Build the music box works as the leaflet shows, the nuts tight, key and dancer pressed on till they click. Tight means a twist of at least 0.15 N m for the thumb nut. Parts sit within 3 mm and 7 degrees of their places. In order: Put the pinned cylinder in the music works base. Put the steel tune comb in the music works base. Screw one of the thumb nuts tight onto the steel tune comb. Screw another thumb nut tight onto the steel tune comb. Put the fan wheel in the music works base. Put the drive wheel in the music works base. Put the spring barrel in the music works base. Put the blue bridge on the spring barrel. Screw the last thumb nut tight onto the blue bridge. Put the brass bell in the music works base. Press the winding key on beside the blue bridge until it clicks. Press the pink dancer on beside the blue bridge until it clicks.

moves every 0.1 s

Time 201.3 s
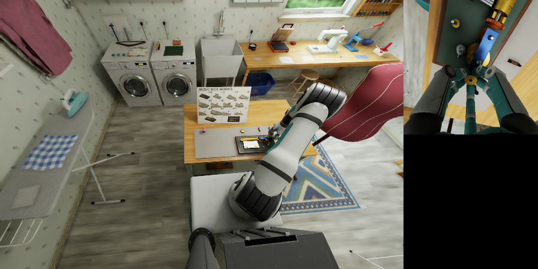C558 R637714381500600500556500583021t500482647i517494647m511515647r489515646l483494647e596577329

R502502502500553500500
R502501502500553500500
R502502502500553500500
R502502502500553500500
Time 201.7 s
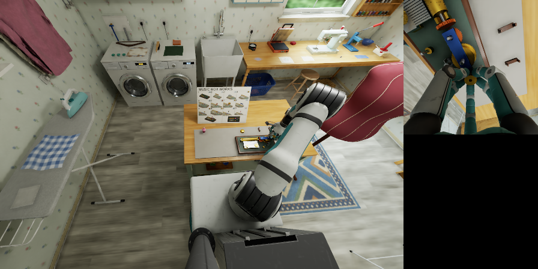C558 R637714381500600500598500518021t500482647i517495647m511515647r488514646l482494647e596577329

R502501502500552500500
R502502502500552500500
R502502501500553500500
R502502501500553500500
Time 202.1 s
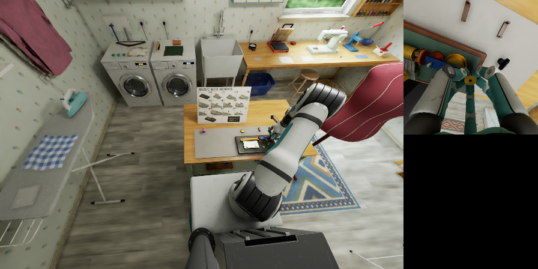C558 R637714381500600500582500443021t500482647i516495647m510515647r488515646l482494647e597577329

R502502501500553500500
R502502501500553500500
R502502501500552500500
R501502501500552500500t500504497i495502497m497496497r504497497l506502497
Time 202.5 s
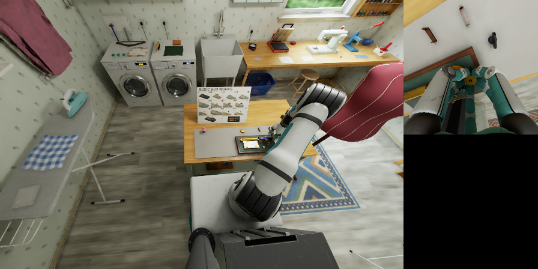C558 R637714381500600500518500402021t500482647i516495647m510515647r488515646l482494647e597577329

R501502502500553500500t500502499i498501499m499498499r502499499l502501499
R501502502500552500500t500499500i501500500m500501500r499500500l500499500
R501501501500535500500r499500500l499499500
R501502501500514500500t500499500i501500500m500501500r499500500
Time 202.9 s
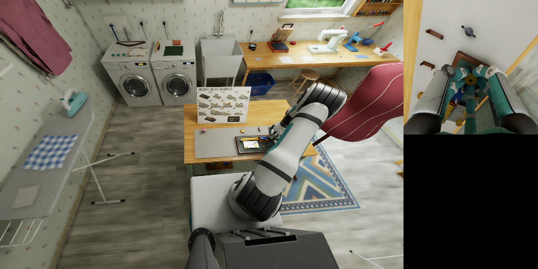C558 R637714381500600500458500409024t500481647i518494647m511516647r487516647l481494647e596577329

Rt500499500i501500500l499499500
Rt500497500i503499500m501502500r498502500l497499500
R501501502499499500500t500497500m502502500l497499500
R502501502499484500500l498499500
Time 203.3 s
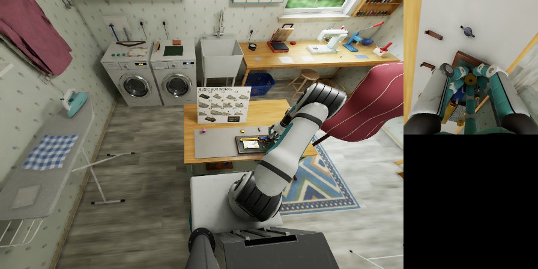C558 R637714381500600500461500408028t500478647i520494647m512518647r486517647l478493647e596577329

R501502502500463500500i502499500r500501500
R501502501500451500500
R501502501500448500500r501500500
R501502501500447500500r501500500l500501500
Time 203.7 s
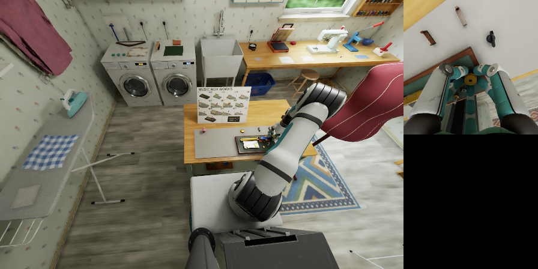C558 R637714381500600500531500405029t500478647i521493647m513519647r486518647l478492647e596577329

R501502501500447500500
R502502502500447500500
R502501502499448500500
R501501501499448500500
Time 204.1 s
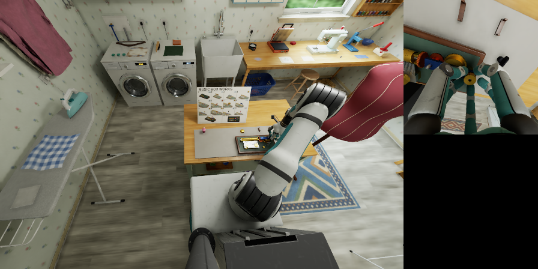C558 R637714381501600500589499455029t500478647i522493647m513519647r487518647l478493647e596577329

R501502502500447501500
R501502502500447501500
R502502501500448500500
R501502501500448500500
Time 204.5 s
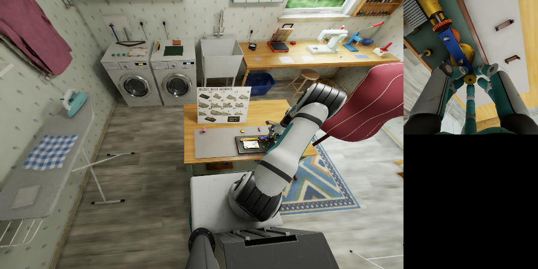C558 R637714381500600500595500532029t500478647i522493647m513519647r487518647l478493647e597577329

R501502501500447500500
R501502502499447500500
R502502502499447500500
R501502501500448500500
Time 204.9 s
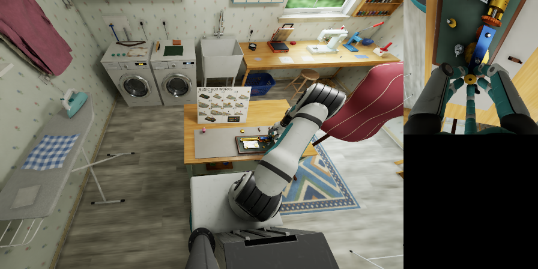C558 R637714381500600500543500590029t500478647i522493647m513519647r487518647l478493647e596577329

R501502501500448500500
R501501501500447500500
R501501502500447500500
R501502502500448500500
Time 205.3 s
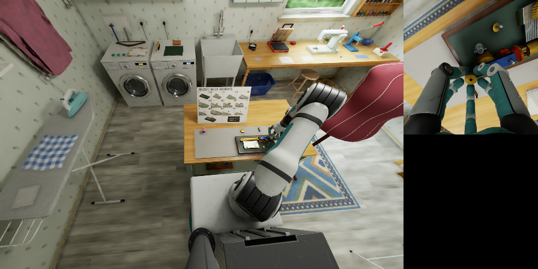C558 R637714381500600500467500594029t500478647i522493647m513519647r487518647l478493647e596577329

R502502502500448500500
R502502501499447500500
R501502501499447500500
R501502501500448500500
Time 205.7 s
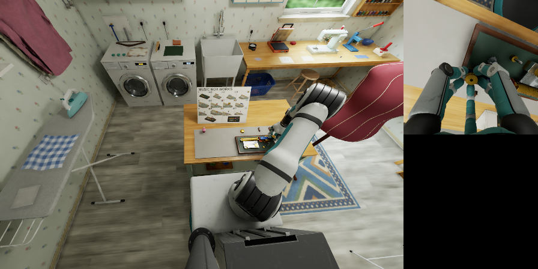C558 R637714381500600500409500543029t500478647i522493647m513519647r487518647l478493647e596577329

R501502501500448500500
R501501501500447500500
R501501502500447500500t500504500i496501500m498496500r502498500l504501500
R501502502500448500500t500506500i495502500m496495500r503496500l506501500
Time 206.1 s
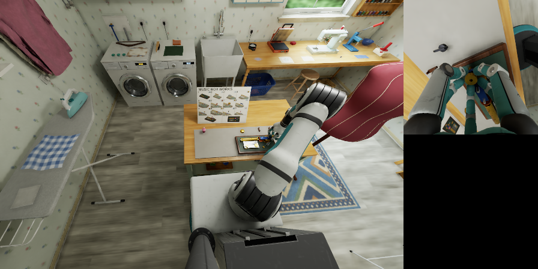C558 R637714381500600500406500466026t500480647i520493647m513517647r487517647l479494647e596577329

R501502502500456500500i494502500r503496500
R501502501500476500500t500506500i494502499m499498499r503496500l506502499
R502502501500492500500t500502499i497501499m498496498r501498499l503501499
Rt500505497i493502496m495492495r504495496l507503496
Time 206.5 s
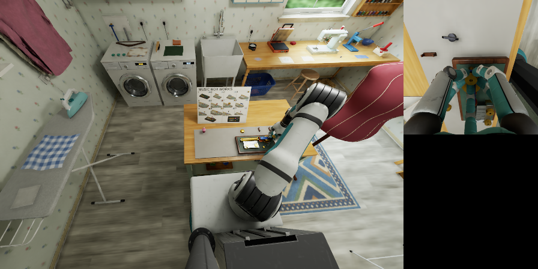C558 R637714381500600500422500438022t500483648i517495648m511517648r488516648l482494648e596577329

Rt500508495i489503493m493488493r508490493l512504493
R501502502500509500500t500506496i492502495m495490495r506493495l509503495
R501501502500529500500t500505497i493502496m496492496r505494496l507503496
R501501501500545500500t500504498i494503497r504495497l506503497
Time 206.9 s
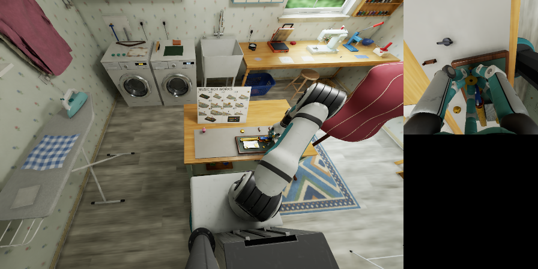C558 R637714381500600500407500463020t500483647i517493647m511515647r490515646l483495647e596577329

R502501501500552500500t500505498r503494497
R502501502500553500500i493504496m494493496l507502496
R501501502500553501500t500506497m494492496r503493496l508502496
R501501502500553501500
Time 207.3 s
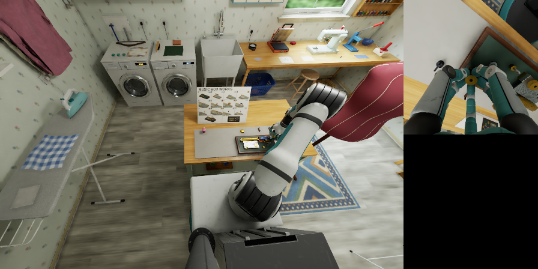C558 R637714381500600500408500540020t500483647i517494647m511515647r490515646l483494647e596577329

R501502502500552500500i493505496m494493496
R501501502499552500500r503493497
R501501502500553500500
R501502502500553500500
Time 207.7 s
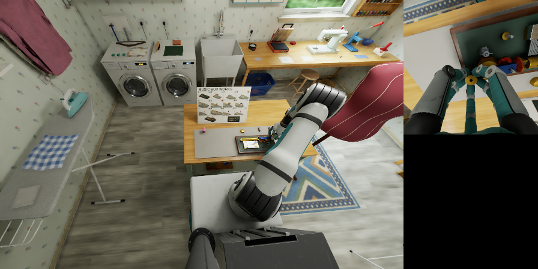C558 R637714381500600500463500593020t500483647i517494647m511515647r489515646l483494647e596577329

R502501502500553500500
R502501502500553500500
R502501502500552500500
R502501503500552500500
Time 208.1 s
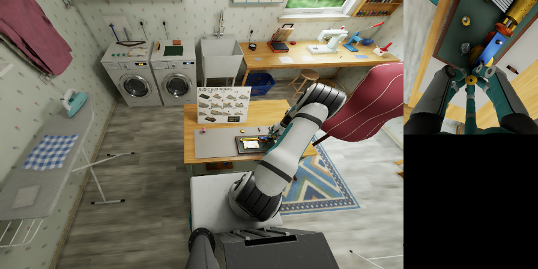C558 R637714381500600500540500592020t500483647i517494647m511515647r489515646l483494647e597577329

R502501503500553500500
R502501502500553500500
R502501502500553500500
R502501502500553500500
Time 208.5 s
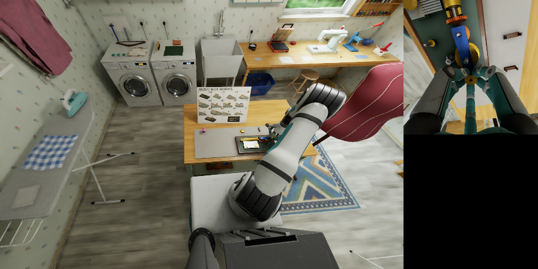C558 R637714381500600500593500536020t500482647i517494647m510515647r489514647l483494647e597577329

R502501502500553500500
R502501502500553500500
R502501502500552500500
R502501502500552499500
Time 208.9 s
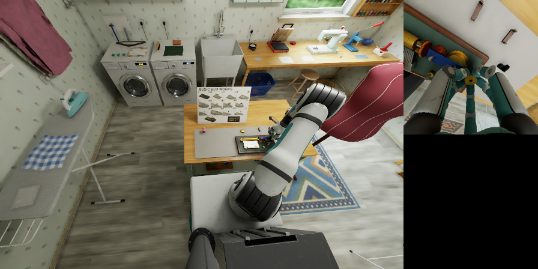C558 R637714381500600500591500459020t500482647i517494647m510515647r489514647l483494647e597577329

R502502502500553499500
R502501502500553500500
R502501502500553500500
R502502501500553500500
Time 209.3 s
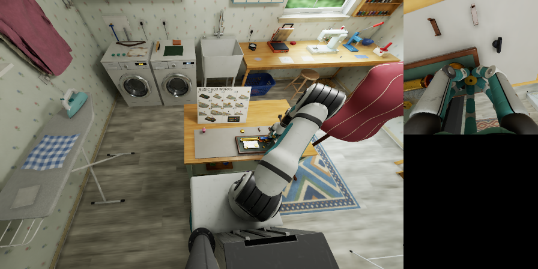C558 R637714381500600500534500406020t500483647i517494647m510515647r488515647l483494647e597578329

R502501501500552500500t500504498i495503498m497494497r503496497l506503497
R502501501500552500500t500501499i498501499m499498499r501498499l502501499
R502502501500550500500t500499500i501500500m500501500r499500500l499500500
R502502501500533500500
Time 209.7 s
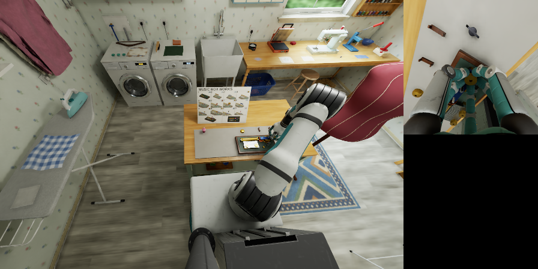C558 R637714381500600500463500407023t500482647i518494647m511516648r488516647l481494647e597577329

R501502502500513500500t500499500i501500500m500501500r499500500l499499500
R501502502t500499500i501500500m501501500r499500500
Rt500497500i503499500m502503500r498502500l498499500
Rt500497500r498503499l497499499
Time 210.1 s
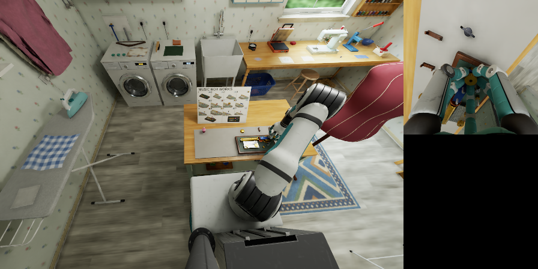C558 R637714381500600500458500409027t500480647i519494647m512518648r486517647l480493647e597577329

R501502501500484500500t500497500l497499500
R501502501500463500500r500501500
R501501501500451500500m501500499l499500500
R501501502500448500500m501499499r501499500
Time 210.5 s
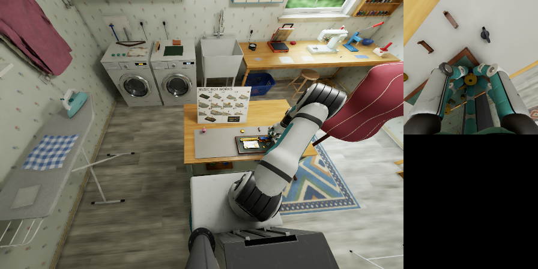C558 R637714381500600500512500401030t500477647i521493647m513519647r486519647l478492647e597577329

R501502502500447500500l500501500
R502502501500447500500
R501502501499447500500
R501502501500448500500
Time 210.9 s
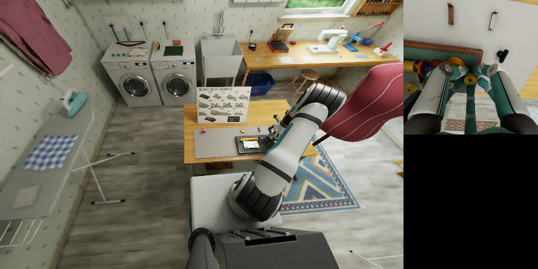C558 R637714381500600500579500439030t500477647i521493647m513518647r486518647l478493647e597577329

R501502502500448500500
R502502501500447500500
R501501502500447500500
R501502502500448500500
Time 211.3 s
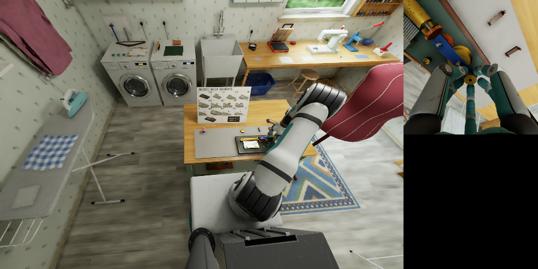C558 R637714381500600500599500513030t500477647i521493647m513518647r486518647l478493647e596577329

R501502502499448500500
R502502501499447500500
R501501501500447500500
R501502501500448500500
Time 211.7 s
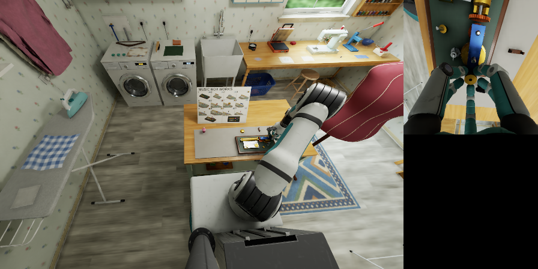C558 R637714381500600500560500580030t500477647i521493647m513518647r486518647l478493647e596577329

R501502502500448500500
R502502502499447500500
R502501502499447500500
R501502501500447501500
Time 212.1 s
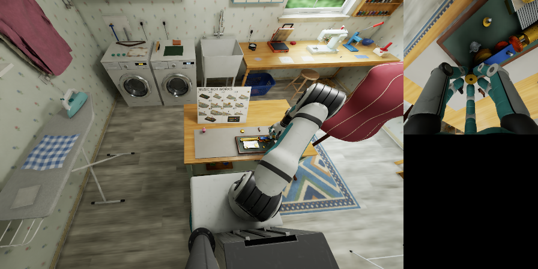C558 R637714381500600500486500599030t500477647i521493647m513518647r486518647l478493647e596577329

R501502501500448501500
R501502501500448500500
R501502501500447500500
R501502501500447500500
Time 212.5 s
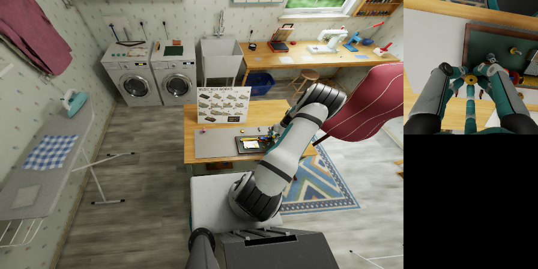C558 R637714381500600500420500559030t500477647i521493647m513518647r486518647l478493647e597577329

R501502502500447500500
R501501502500448500500
R501501501500448500500
R501502501500447500500t500504500i496501500m498498500r502498500l504501500
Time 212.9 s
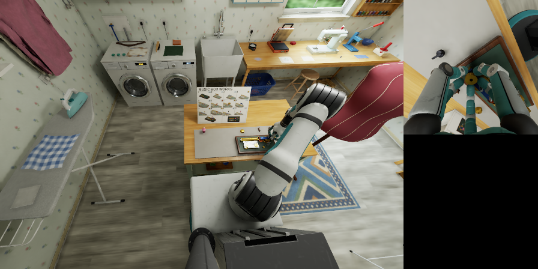C558 R637714381500600500401500485029t500477647i521493647m513518647r486518647l478493647e597577329

R502502501500447500500t500505500i495502500m497496500r503496500l506502500
R502502502500456500500t500505500i495502500r503496500
R501502501500476500500t500506500i494502500m497496500r503496500l506502500
Rt500506499i499500499m500499499r501500499l502500499
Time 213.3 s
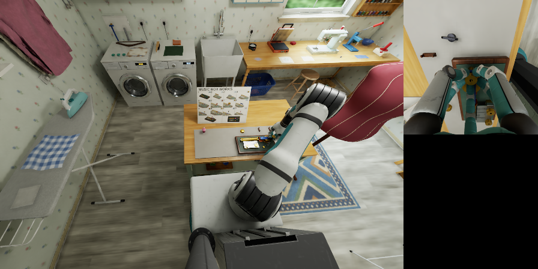C558 R637714381500600500421500438022t500483648i518495648m511516648r488516648l483494648e597577329

Rt500502498i495501497m498496498r503497498l505502497
Rt500505496i490503494m495492495r506493495l510504494
R501502501500508500500t500508495i486504493m493489493r509489493l513505493
R501502501500528500500t500507496i488504494m494491494r507491494l511505494
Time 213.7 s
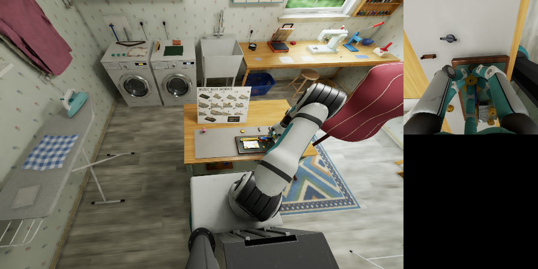C558 R637714381500600500415500447020t500483646i517494647m511515646r489515647l484495647e597577329

R501501502500545500500t500506497i490504495m495492496r506492496l510504495
R501501502500552500500i491504495m495493496r505493496l509503495
R501501502500553500500
R501501502500553500500m494494496
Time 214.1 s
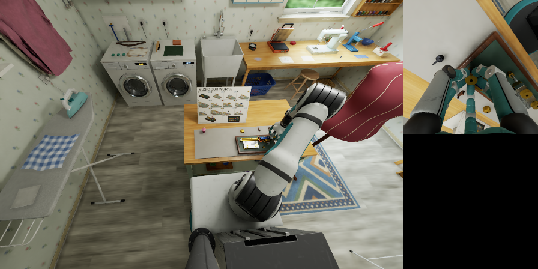C558 R637714381500600500402500521021t500483646i517494647m511515647r489515647l484495647e596577329

R501501502500553500500t500505497i491505495l508503496
R501501502500552500500
R501502502500552500500t500505498i492505496m495494497r504494497
R501502502500553501500
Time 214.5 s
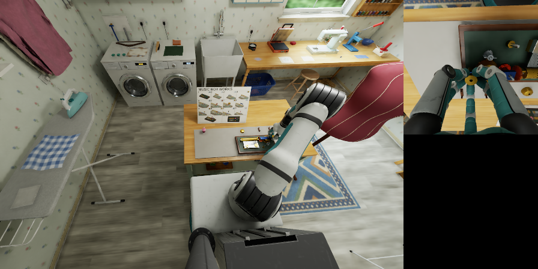C558 R637714381500600500446500584021t500483646i517494647m511515647r489515647l484495647e596577329

R502501502500553501500
R502502503500553500500i492507495l508502496
R501502503500553500500
R501502503500553500500
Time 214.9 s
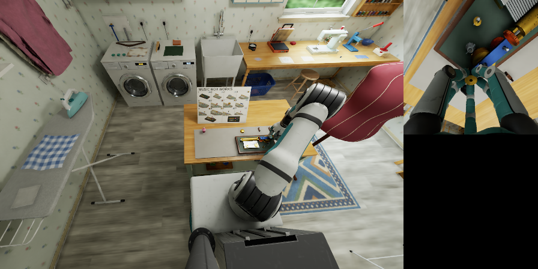C558 R637714381500600500522500598021t500483647i517493647m511515647r488515647l484494647e597577329

R502502503500553500500
R502501503500552500500
R502501502500552500500
R502502502500553500500
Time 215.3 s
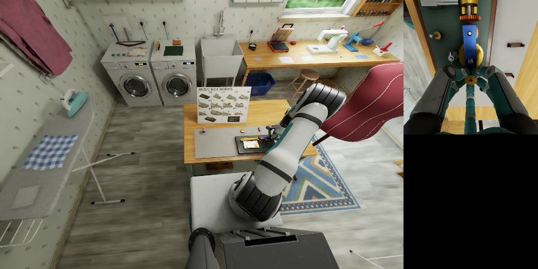C558 R637714381500600500584500554021t500483647i517494647m511515647r488515647l484494647e597577329

R502502502500553500500
R503501502500553500500
R503501502500553500500
R502502502500553500500
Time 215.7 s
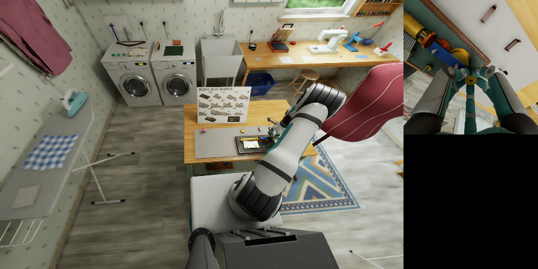C558 R637714381500600500597500477021t500483647i517494647m510515647r488515647l483494647e597578329

R502502502500553499500i493507496m496493496r504494496l507504496
R503502502500552499500
R503502502500552500500
R503502501500553500500
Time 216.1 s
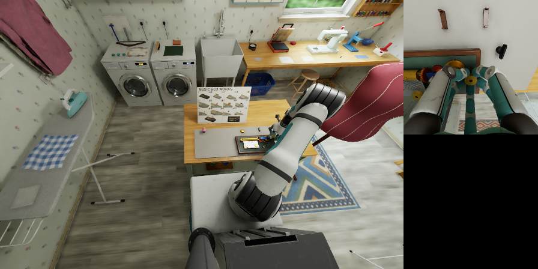C558 R637714381500600500553500415021t500483647i517494647m510515647r488515647l483494647e597578329

R502502501500553500500
R502502501500553500500t500504498i495505497m497495497r504495497l506502497
R502502501500553500500t500501499i498502499m499498499r501498499l502501499
R502502501500550500500t500499500i500499500m500500499r499500500l499500500
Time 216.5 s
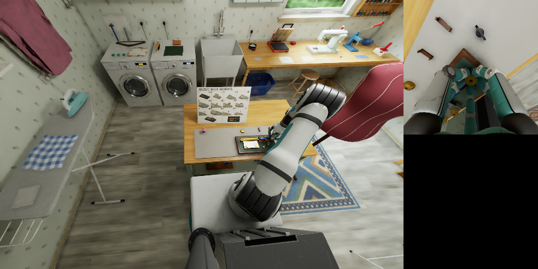C558 R637714381500600500477500403022t500483647i517494647m511516647r487516647l483495647e597578329

R502502501500533500500i501500500m501500500r499500500
Rt500499500i501500500r499501500l499499500
R501502501t500499500i502500500m500501500l499499500
Rt500497500i503499500m501503500r498502500l497498500
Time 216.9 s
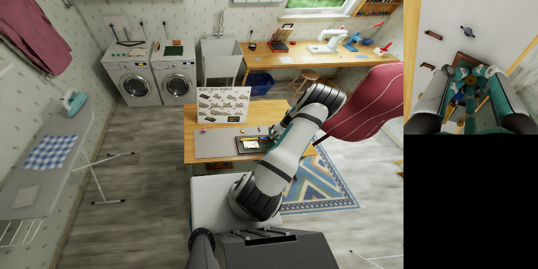C558 R637714381500600500458500409025t500481647i518494647m512517647r486517647l481494647e597578329

Rt500496500i503499500m502503500r498503500l496498500
R501502502500487500500t500497500m501502500
R501502502500466500500l498499500
R501502501500452500500
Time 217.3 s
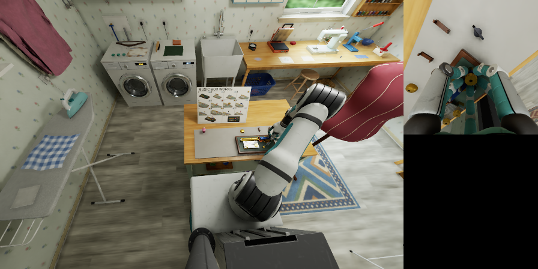C558 R637714381500600500490500401031t500478647i521493647m513519647r485519647l478490647e597578329

R501502501499447500500r500499500l501501500
R501502500499447500500i501500500r501499500l500503500
R501502501500447500500r501498500
R501502501500447500500
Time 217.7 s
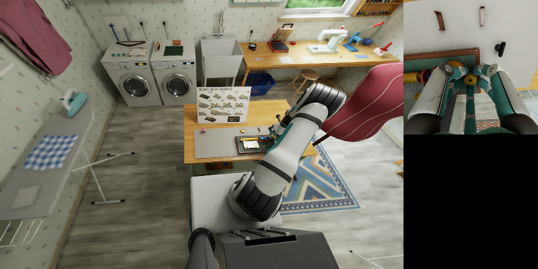C558 R637714381500600500564500423030t500478647i522493647m513519647r485518647l479493647e597578329

R502502502500448500500
R502502502500448500500
R501502502500447500500
R501502501500447500500
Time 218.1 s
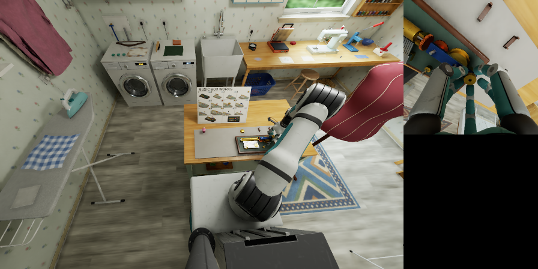C558 R637714381500600500600500492029t500478647i522493647m513519647r485518647l478493647e597577329

R501502501500448500500
R501502502500448500500
R501502502499447500500
R502502502499447500500
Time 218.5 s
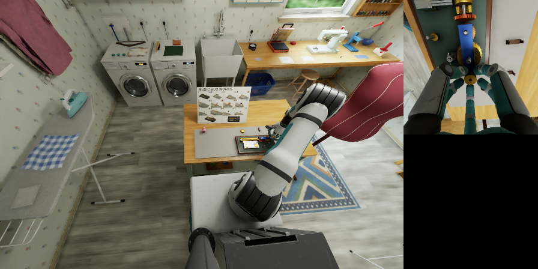C558 R637714381500600500576500565029t500478647i522493647m513519647r485517647l478493647e596577329

R502502501500448500500
R501502500500448501500i499498499
R501502500499447500500i498496499
R501502499499447500500i497494499
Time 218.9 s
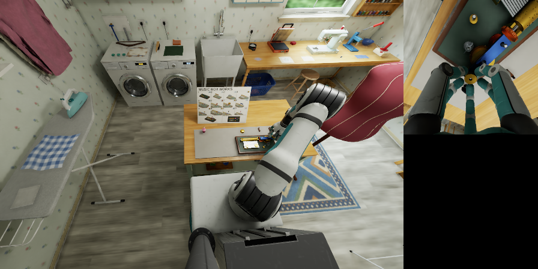C558 R637714381500600500508500600030t500477647i522494646m513519647r485517647l478493647e597578329

R501502501500447500500i499495500
R501502502500447500500i499498500m500499500r501500500
R501502502499447500500i500499501r501501500
R501502501499448500500i500501501l501500500
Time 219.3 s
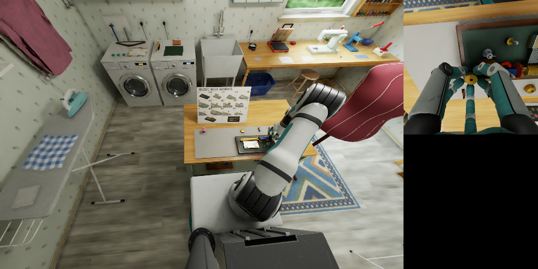C558 R637714381500600500434500575029t500477647i522492647m513518647r486518647l478493647e597578329

R501502501500448500500i500501500
R501502501500447500500
R501502501500447500500m501500500
R501502502500447500500
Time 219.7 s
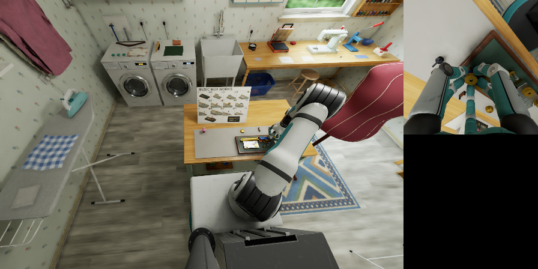C558 R637714381500600500400500506029t500477647i521493647m513518647r486518647l479493647e597578329

R501501502500448500500t500504500i497501500m499497500r502497500l504501500
R501501501500448500500t500506500i495502500m497496500r501499500l506502500
R501502500500454500500m497496500
R502502501500473500500t500506500i495502500m500500499l506502500
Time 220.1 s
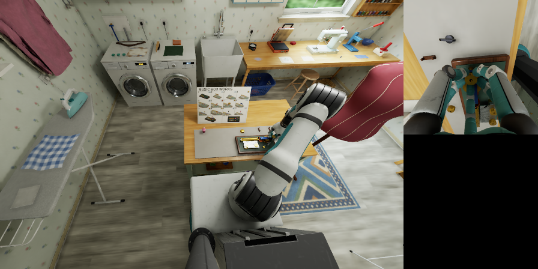C558 R637714381500600500420500441023t500482647i518495647m511516647r487517647l482494648e597577329

Rt500502499i498500499m499498499r502498499l504501498
Rt500505497i493501496m496493496r505494497l508503495
Rt500507495i489502493m492488493r508490494l512505492
Ri491502495m494491495r506493496l510505494
Rt500506497i492502496m495493496r505494496l509505495
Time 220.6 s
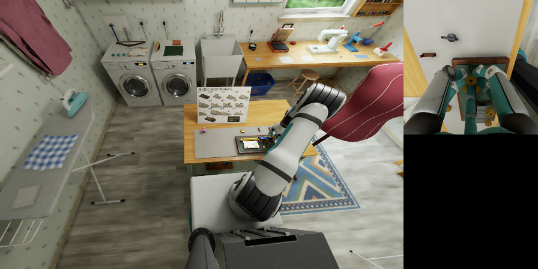C558 R637714381500600500421500438020t500483646i517495646m511515646r488515646l484494647e597577329

R501501502500516500500t500505498i493502497r504495497l508504496
R501501502500537500500m496494497
R501501502500549500500i494502497r503495498
R501502502500552500500
